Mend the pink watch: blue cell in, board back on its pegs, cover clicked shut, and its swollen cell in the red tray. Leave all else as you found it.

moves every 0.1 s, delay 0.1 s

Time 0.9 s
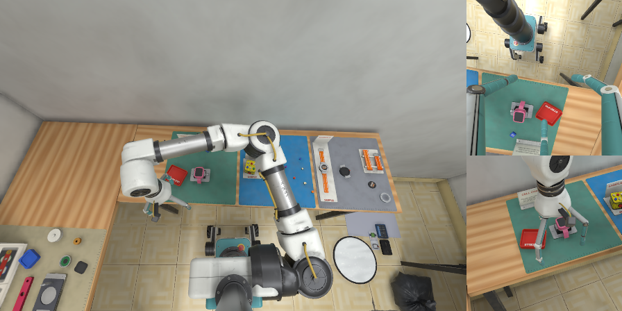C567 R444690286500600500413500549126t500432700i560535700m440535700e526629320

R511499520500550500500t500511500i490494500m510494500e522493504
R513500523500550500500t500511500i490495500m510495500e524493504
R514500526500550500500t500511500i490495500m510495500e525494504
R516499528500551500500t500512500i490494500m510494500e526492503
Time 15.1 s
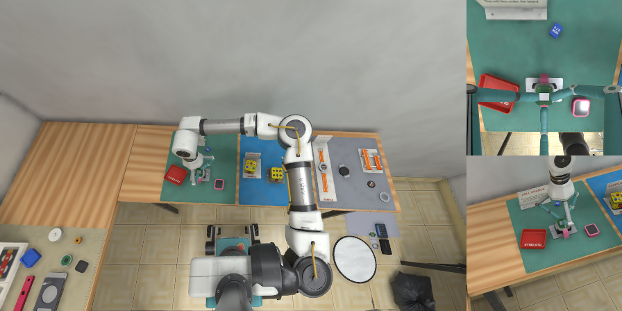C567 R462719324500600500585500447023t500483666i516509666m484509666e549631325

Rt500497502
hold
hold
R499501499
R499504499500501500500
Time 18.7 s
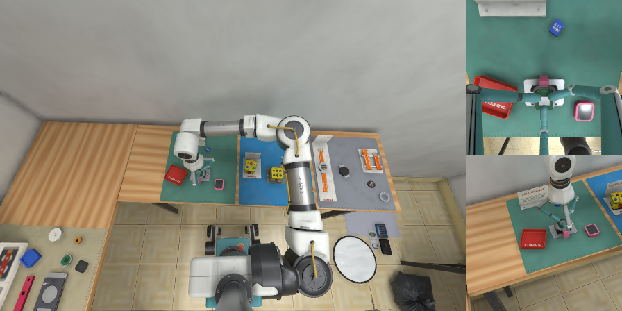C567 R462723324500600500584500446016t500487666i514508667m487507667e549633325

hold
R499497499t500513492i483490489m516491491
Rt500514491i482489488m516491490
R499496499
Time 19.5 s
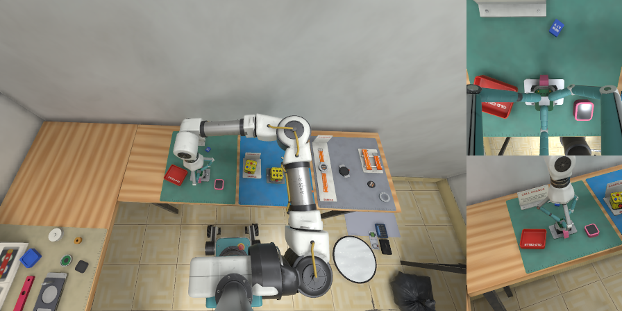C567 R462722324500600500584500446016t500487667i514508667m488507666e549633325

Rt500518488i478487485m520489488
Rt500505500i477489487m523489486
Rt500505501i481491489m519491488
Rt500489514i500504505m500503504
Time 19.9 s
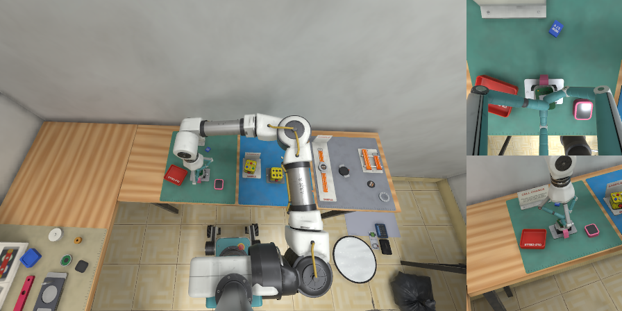C567 R461722324500600500584500446000t500505653i505499663m496500663e549632325

Rt500488512i499505503m501504503
Rt500497506i489499496m511498495
Rt500502501i484495490m516495489
Rt500498504i489498494m511498493
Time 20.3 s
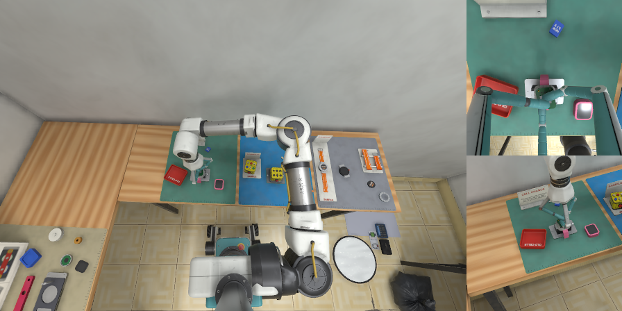C567 R462722324500600500584500446000t500505658i505498667m496498667e549632325

R499499499t500494505i492500495m508500495
Rt500485507i502505498m498505498
R499498499t500479508i511510500m489510500
R499496499t500479508i513512500m487512500
R499491499t500483506
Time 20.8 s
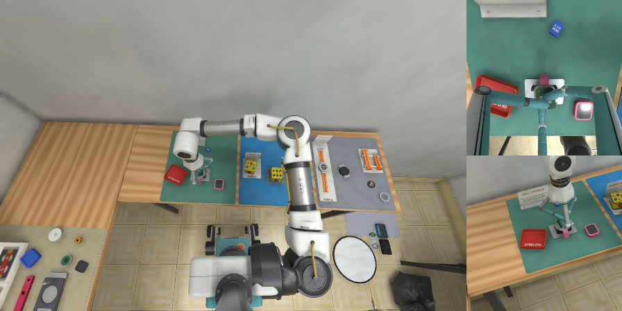C567 R462722324500600500584500446010t500490665i511505667m489505667e549632325

R499487498i503503501
R499485498m499501500
R499487497
R499491497
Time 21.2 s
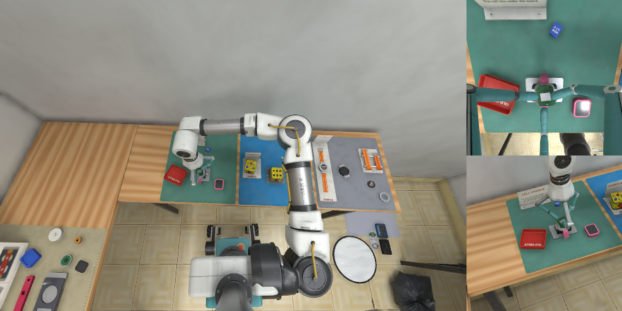C567 R462719324500600500584500446027t500481667i517510667m482510667e549631325

hold
hold
hold
Rt500499500i501500500
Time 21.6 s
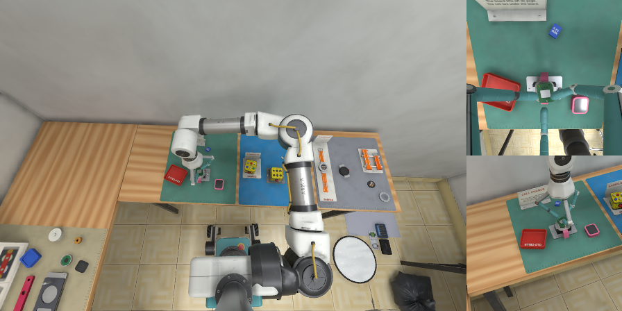C567 R462717324500600500584500446027t500481667i517510668m482510667e549630325

R500499499500504500500t500493500i506503500m495503500
R500499499500509500500t500489500i509505500m491505500
R500499499500518500500
R499499499500527500500
R499499499500537499500
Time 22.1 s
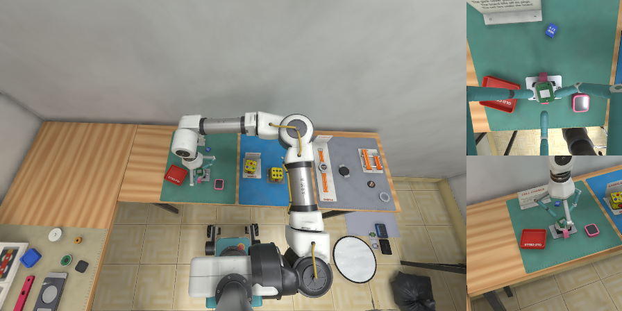C567 R462717324500600500580500439046t500470667i525514668m475515667e550630325

R500499499500544499500
R500499499500548500500
R501499499500549500500
R501499499500550500500e499489497
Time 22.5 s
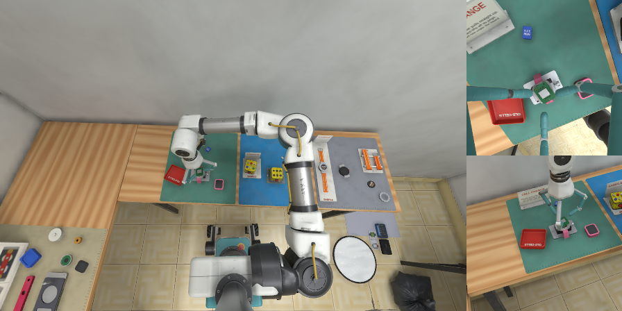C567 R462717324500600500540500408048t500470667i526515668m474515667e549627324

R501499499500550500500
R500499499500550500500
R500499499500550500500
R500500499500550500500
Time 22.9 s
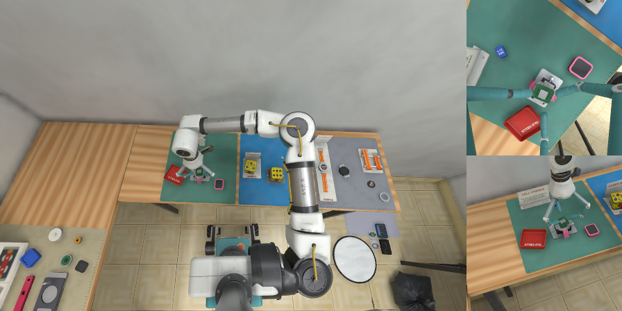C567 R462716324500600500493500400048t500470667i526515668m474515667e549624323

R500500499500550499500
R500499499500546500500
R500499499500541500500
R500500499500532500500
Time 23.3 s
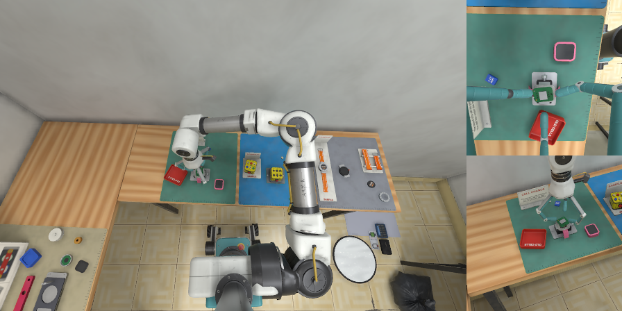C567 R463717324500600500442500418048t500470667i526515668m474515667e548621322

R499502499500522499500
R498505500499513493500
R497508500498506488500
R497509499498502489500
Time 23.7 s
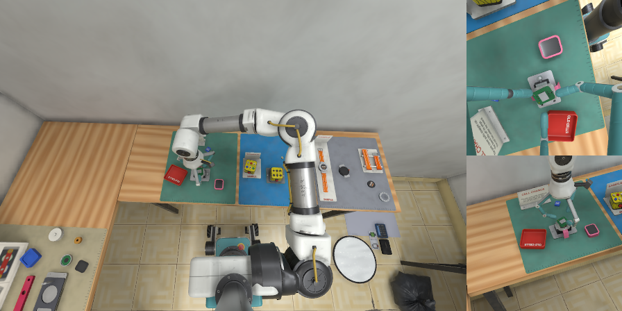C567 R463718324503600499421502439048t500470667i526515668m474515667e544619321

R497510499
R499510499500500497500
R500509499
R499507499
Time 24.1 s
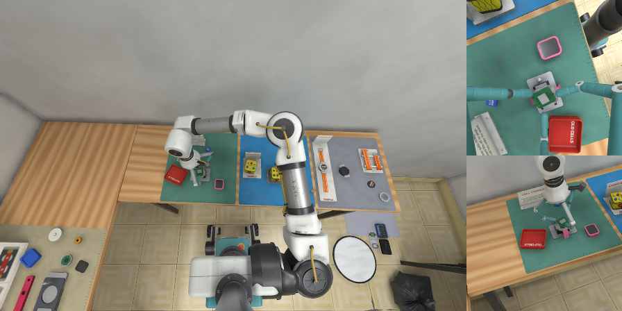C567 R463721324511599497420507440048t500470667i526515668m474515667e540621321

R499505499
hold
hold
hold
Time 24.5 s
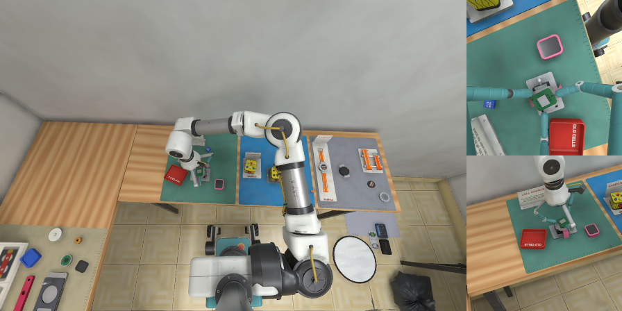C567 R463723324511599498420508440048t500470667i526515668m474515667e539622321

hold
Rt500505500i495498500m504497500
hold
Rt500505500i495497500m504498500
Rt500505500i496497500m501500500
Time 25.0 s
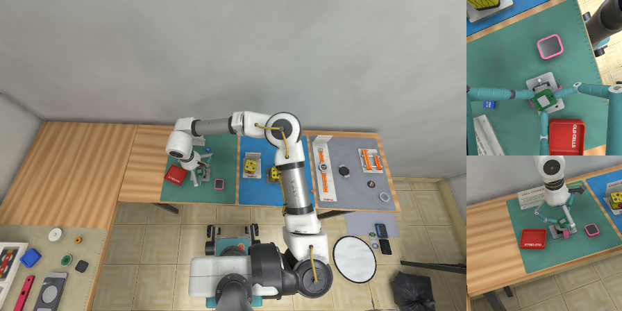C567 R463723324511599498420508440039t500474667i522513668m477513668e539622321

Rt500501500i499499499m502499499
Rt500502498i496497497m505497497
hold
Rt500504499i494497498m507496498
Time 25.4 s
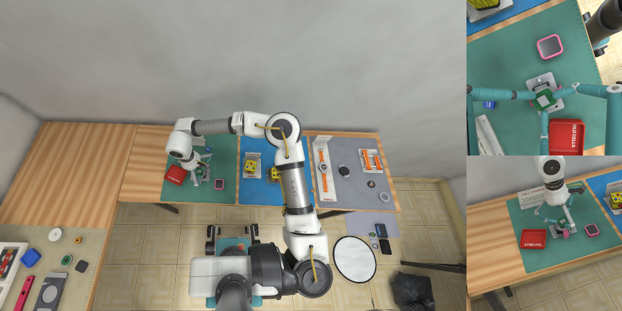C567 R463723324511599498420508440034t500477666i520511667m480512666e539622321

Rt500504499i494497498m504498499
Rt500505498i492496497m504498499
Rt500506498i491494497m504497499
Rt500507497i490494496m505497498
Rm506497498
Rt500508497i489493495m507496497
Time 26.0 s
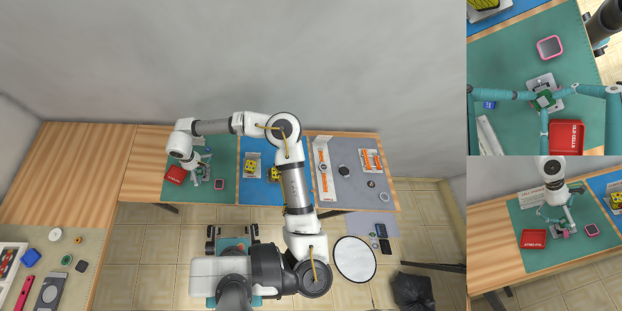C567 R463723324511599498420508440030t500478667i519511667m483510665e539622322

Rt500506498i492495497m505497498
Rt500502499i497498499m502499499
Rt500499500i501500500m499500500
Rt500498500i501501500m499501500
Rt500498500i502501500m498501500
Rt500497500i502502500m497502500
Rt500494500i505503500m493504500
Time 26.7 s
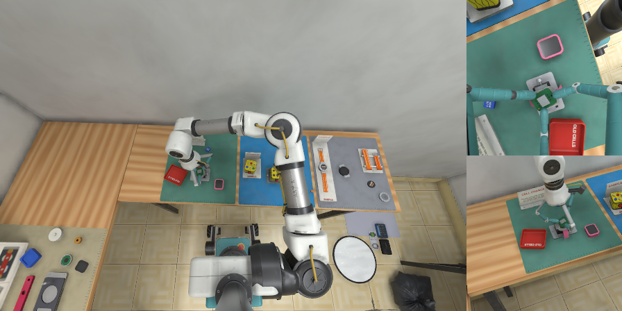C567 R463723324511599498420508440033t500476667i521512667m482510665e539622321

Ri505503500m493504501
Rt500497501m495503502
Rt500499501
Rm499501501
hold
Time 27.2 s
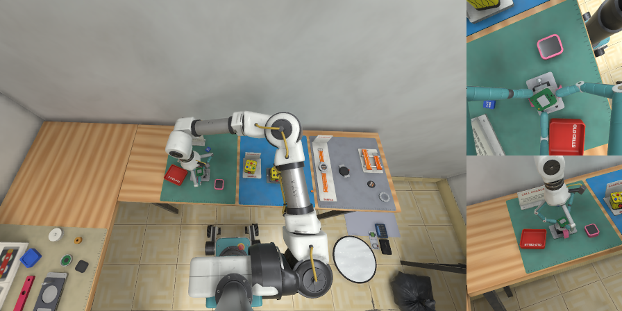C567 R463723324511599498420508440048t500470668i526515668m474515667e539622321

hold
R499499498498498498500
R500499498496496497500
R499499498496496497500
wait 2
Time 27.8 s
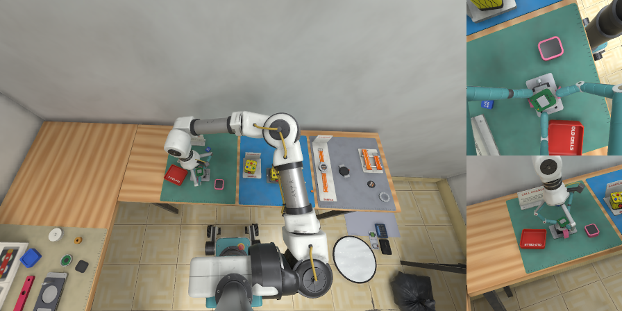C567 R464723323514599495423508437048t500470668i526515668m474515667e538623322

hold
hold
Rt500505500i496497500m504497500
hold
Rt500505500i496498500m504497500
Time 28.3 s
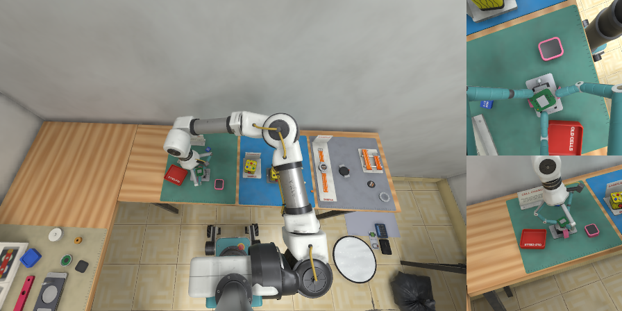C567 R463723323514599494423507437042t500473668i524514668m476514667e538623322

Rt500505500i495498500m504498500
Rt500501499i499500499m501499499
R500500499t500503498i497498498m504497498
Rt500505497i495497497m507495496
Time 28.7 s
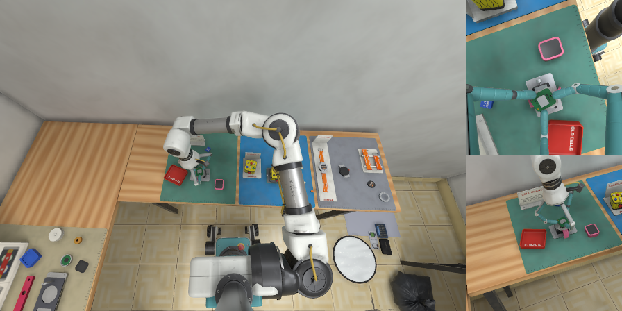C567 R463723323514599494423507437036t500476667i520512667m478513668e538623322

Rt500503499i497498499m505497498
Rt500503499
Rm505496497
Rt500504498i499499499m506495497
Rt500505497i498499498m508495496
Rt500506497i497498498m509494496
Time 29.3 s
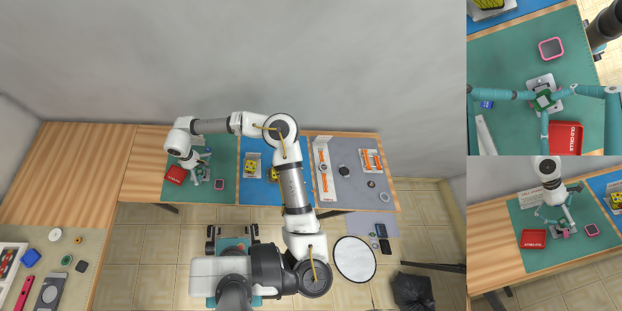C567 R464723323514599494423507437033t500477667i517510665m478513667e538623322

Rt500507497i497498499m510493495
Rt500505498m508494496
Rt500502499i501500500m503498499
Rt500499500i503502500m499500500
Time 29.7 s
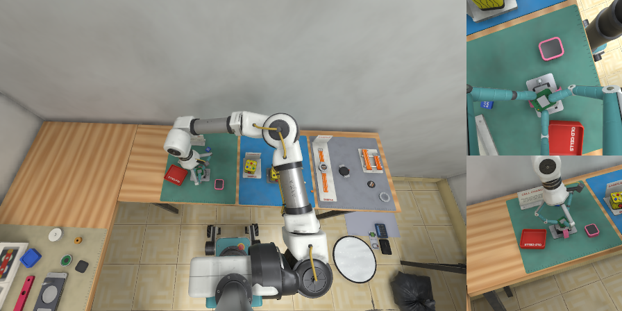C567 R464723323514599494423507437029t500477666i513507663m479514667e538623322

Rt500498500i503502501m499501500
Rt500497500i503502500m498501500
Rt500497500i503502500m497502500
Rt500496500i507504501m497501500
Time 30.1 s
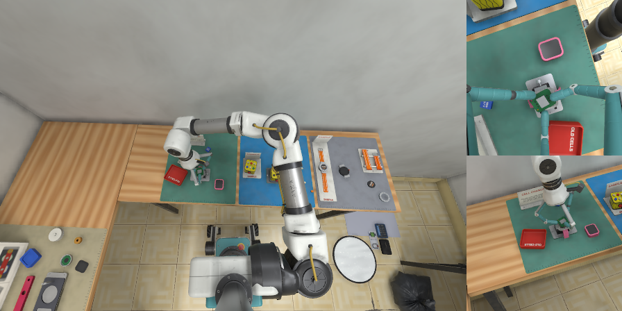C567 R464723323514599494423507437034t500475666i516509664m477514667e538623322

Rt500497501i507504503
Rt500498501m499499500
Rt500499501i503502502
hold
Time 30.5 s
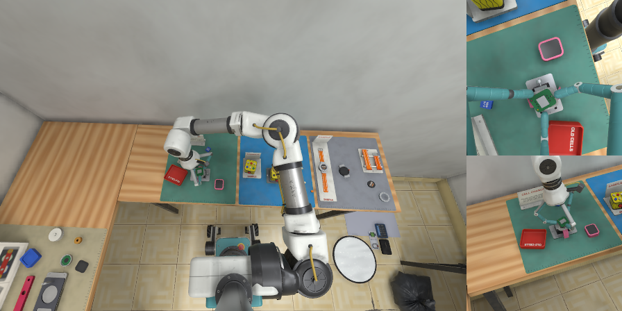C567 R464723323514599494423507437045t500471667i524514666m474515668e538623322

R499500499501500500500
hold
hold
R499500499
hold
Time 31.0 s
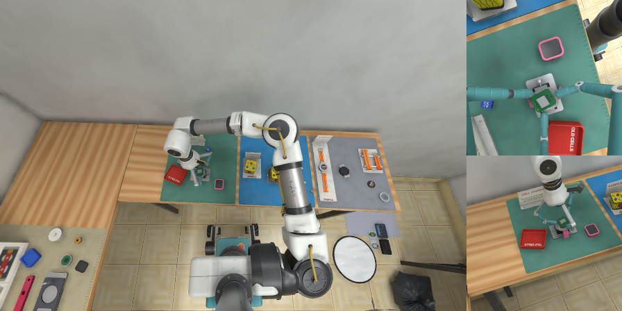C567 R464723323514599495423508437046t500471667i525514667m474515668e538623322

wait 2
Rt500503500i498499501m503499500
Rt500505500i496498501m504498500
Rt500505500m504498500
Rt500501500i496497500m504497500
Rt500501499i499499499m501499499
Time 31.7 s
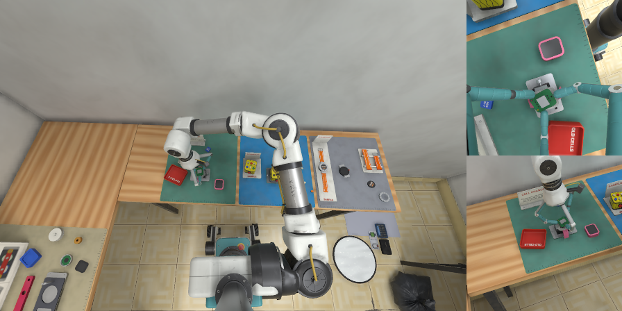C567 R464723324514599495423508437038t500475668i522513668m478513667e538623322

Rt500504498i496498498m504497498
Rt500505498
Ri496498498m504497498
Rt500504499m505497498
Ri495497498m506496498
Rt500505498m506496497
Ri494496497m507495497
Rt500506497i493496496m508495496
hold
R500499499501500501500t500507497i491495496m509494496
R500498499501500502500t500508496m510494495
R500497499502500503500
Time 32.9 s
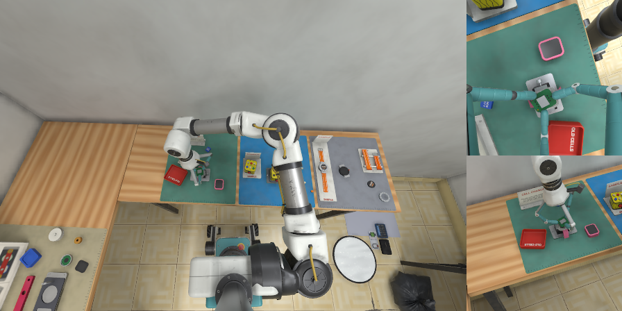C567 R464723324514599495423508437034t500477666i520511666m479513667e538623322

R500496499502500504500
R499496499502500505500
R499495499502500505500t500505498i494496497m507495496
R499495499502500505500t500502499i497497498m505497497
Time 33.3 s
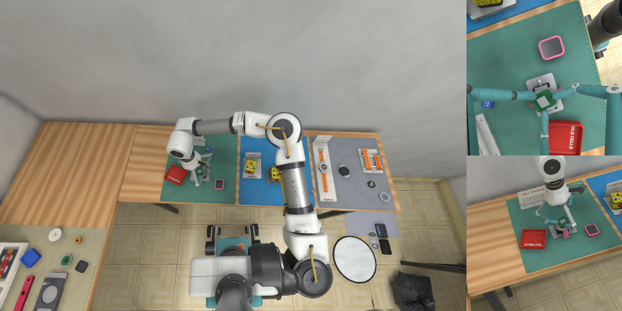C567 R464723323510599497423506437034t500478666i519512666m479513668e541622322

R499494499502500505500
R499494499502500505500
R499494500501500504500
R500495499501500503500
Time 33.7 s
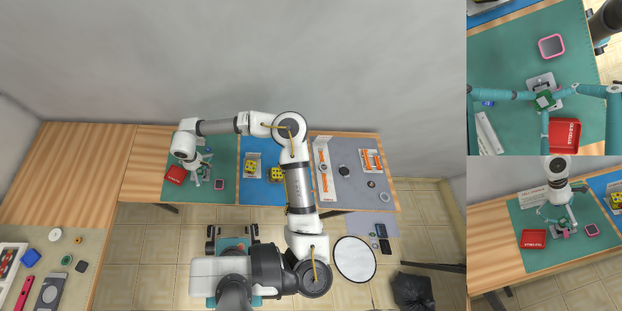C567 R463722323505600498422503437034t500477666i519511666m479513668e544622322

R500497499501500503500t500504499i498499500m503495498
R499497499t500503499i500500501m502496499
R499495499501500502500
R499495499
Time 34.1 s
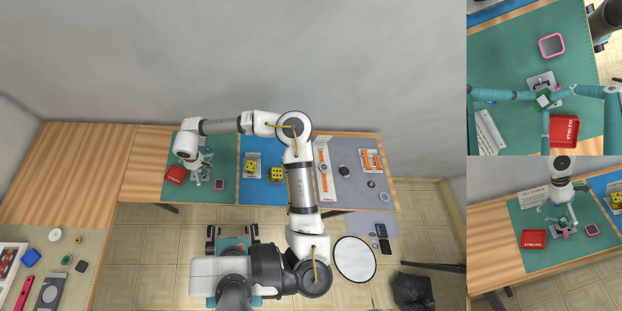C567 R463721324501600499422501437030t500477666i516509665m481514667e547621322

R499496499
hold
hold
hold
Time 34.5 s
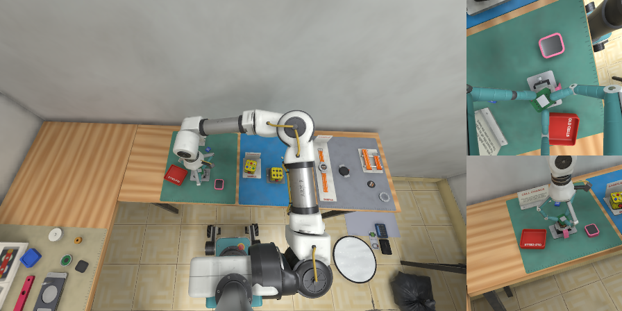C567 R463720324500600500422500437031t500477666i516509665m480514667e547620322

R499498499
R499497499
R499495499t500504498m501495499
R499494499
R499494499
R500495499
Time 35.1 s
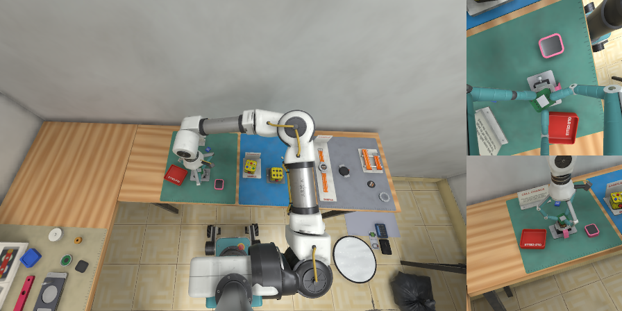C567 R463719324500600500422500437031t500477666i516509665m479513668e547620322

R502496501500497500500e503497499
R505498504500493500500e507499500
R511499510500486500500e513504502
R518499516500478500500
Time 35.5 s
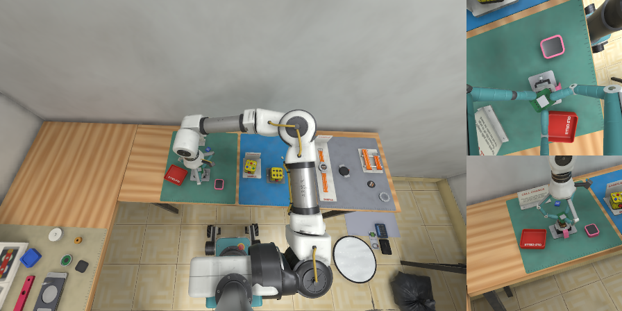C567 R463718325500600500424500435031t500477666i516509665m479513668e548619321

R527500524500468500500
R534502529500461500500
R537507531500458500500i499500500m504496498
R536512531500459500500t500505498i498499499m505495497
